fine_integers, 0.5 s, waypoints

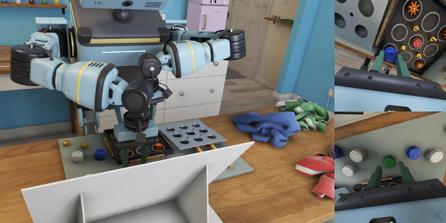R 589 -90 61, -1 -1 -100, 1 -100 1, 45. L 370 30 65, 1 0 -100, 24 -97 0, 31. Base. Camera 1213 -309 557, -80 40 -44, 41 91 8
58950,-8967,6078,31298,149,-124,4499,37033,3005,6457,-31152,-3813,-188,3084,0,0,0

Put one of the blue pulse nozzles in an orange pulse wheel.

58919,-8910,6083,31301,155,-93,4499,37016,2983,5952,-31150,-3846,-188,1957,-3,-1,0
